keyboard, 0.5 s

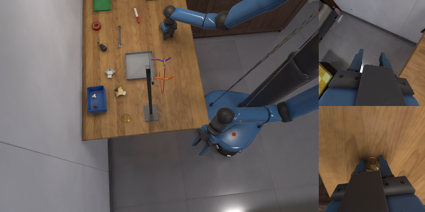R 77 1251 952, 0 100 0, -88 0 -47, 42. L 209 1094 171, -42 74 -53, -49 31 82, 50. Base. Camera 1263, 1 94 34, 100 -1 0

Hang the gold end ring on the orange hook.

R> x42
